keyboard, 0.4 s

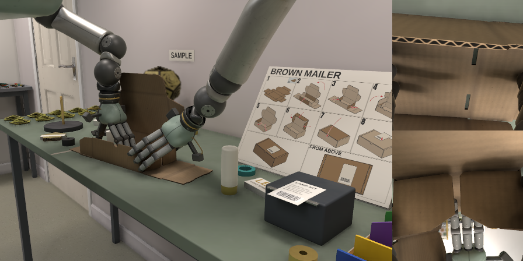R -103 282 920, -58 68 45, -62 0 -79, 126, tips 0 -74 143, 23 72 147, 0 75 144, -23 82 141. L -255 305 1026, 0 100 0, -79 0 61, 126, tips 0 76 145, 23 -74 147, 0 -74 146, -23 -74 146. Base. Camera 322, 0 23 97, 100 0 0

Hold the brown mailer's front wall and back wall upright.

R> s1 x11 thumb 0 11 4 index 0 -13 -3 middle 0 -10 4 ring 0 -12 6 L> x9
